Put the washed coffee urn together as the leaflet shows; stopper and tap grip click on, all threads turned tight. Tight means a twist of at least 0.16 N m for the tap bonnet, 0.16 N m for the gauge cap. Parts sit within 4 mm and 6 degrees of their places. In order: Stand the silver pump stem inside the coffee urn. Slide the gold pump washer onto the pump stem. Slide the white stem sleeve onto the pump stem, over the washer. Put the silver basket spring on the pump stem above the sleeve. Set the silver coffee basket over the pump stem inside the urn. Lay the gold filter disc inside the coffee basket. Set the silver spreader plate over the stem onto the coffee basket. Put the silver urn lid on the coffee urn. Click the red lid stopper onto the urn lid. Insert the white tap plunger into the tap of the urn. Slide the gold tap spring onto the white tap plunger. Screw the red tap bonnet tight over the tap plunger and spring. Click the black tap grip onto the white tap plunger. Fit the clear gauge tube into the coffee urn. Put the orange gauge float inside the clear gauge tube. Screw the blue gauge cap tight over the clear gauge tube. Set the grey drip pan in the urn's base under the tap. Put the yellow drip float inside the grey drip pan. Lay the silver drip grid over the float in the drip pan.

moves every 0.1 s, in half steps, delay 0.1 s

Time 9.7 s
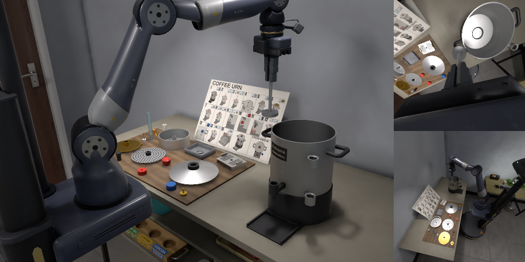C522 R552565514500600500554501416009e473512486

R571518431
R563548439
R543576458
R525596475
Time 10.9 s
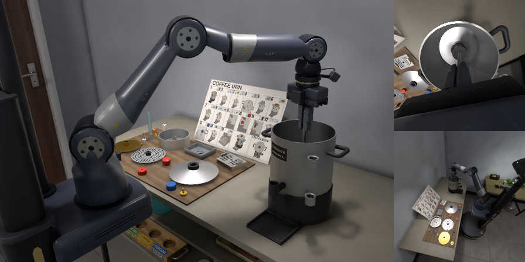C522 R572598496500600500554501416009e490526481

R498498499
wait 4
R498498500
R496498501
hold
hold
hold
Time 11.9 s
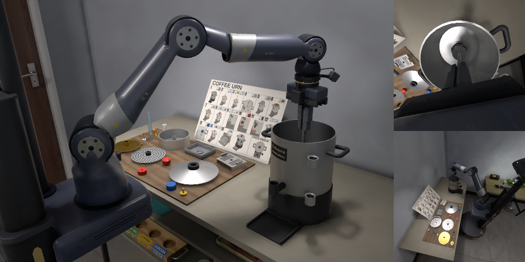C522 R571598496500600500554501416009e490525481

R498518499
R496538499
R495544497
R496538499
R498530499
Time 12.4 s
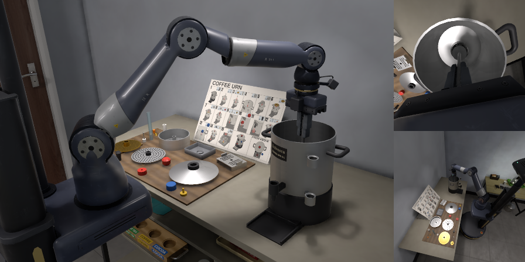C522 R571606496499600500554501416009e491527481

R498524499
R498520499
R498520499
hold
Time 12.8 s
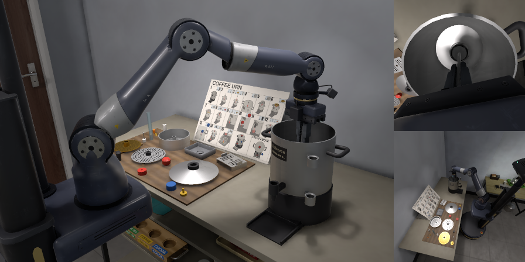C522 R571611496499600500554501416009e492528481

hold
R498498500
hold
R498498499500500500517
R498498499
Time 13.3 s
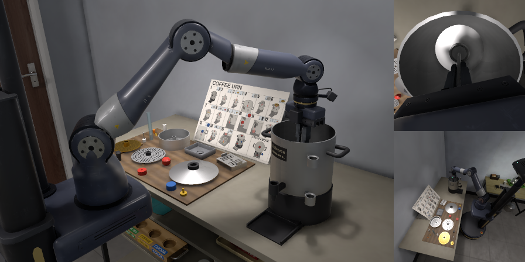C522 R571612496499600500554501416011e492528481

hold
hold
hold
hold
R500468498
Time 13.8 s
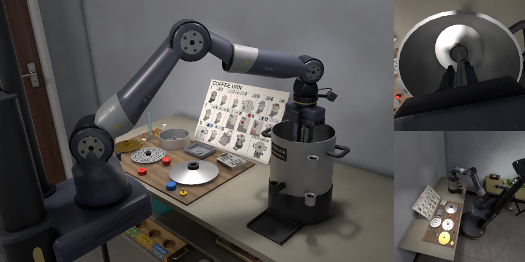C522 R571612496499600500554501416026e492528481

R500432500
R498406500
R494402501500500500534
R475416508
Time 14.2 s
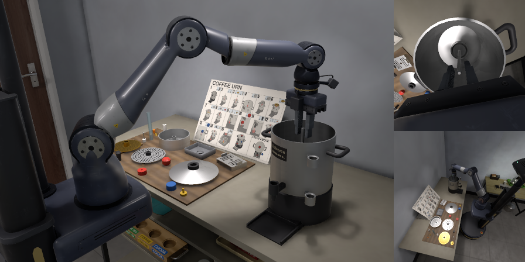C522 R571597496500600500554500416027e488524481

R453446520500502500500
R427482530500504500500
R409512539500504500500
R401526543500504500500
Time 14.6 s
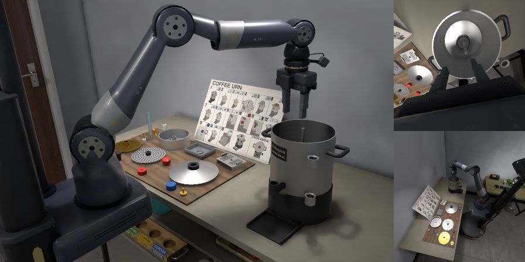C522 R562588500500600500553500415058e480517482

R401530543
R405530540500502500500
R401528543500504500500
R404528544
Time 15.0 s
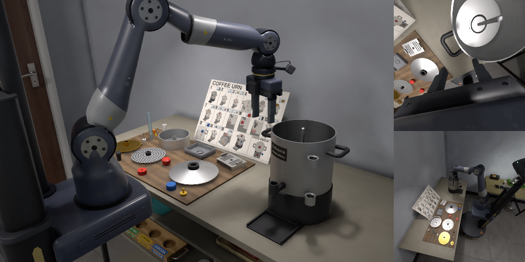C522 R538595510500600500551500414060e462506484

R406528544500502502500
R408528543500502502500
R405530548500502500500
R409530549500502500500
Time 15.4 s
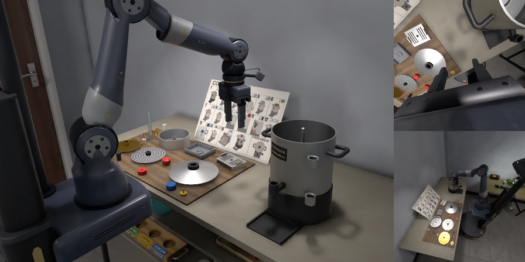C522 R518602520500600500549500413060e452502485

R407530550500502500500
R411528549502504501500
R412528553502504501500
R411530555500504500500
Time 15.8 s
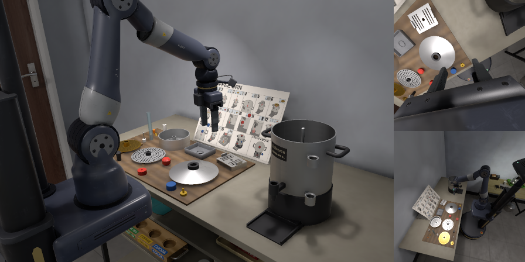C522 R500608530500600500547499412060e446501487

R413530555500504500500
R413530557502506501500
R413532558
R413532558500504502500
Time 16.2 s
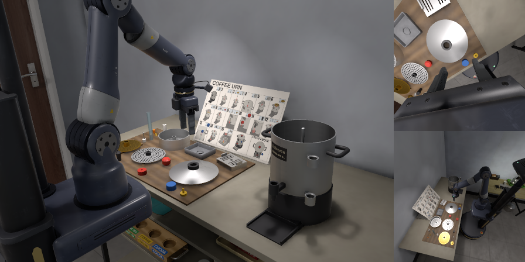C522 R478616544500600500544500410060e441502494

R413530558500504500500
R415530558502504500500
R416530560
R416530560500502502500
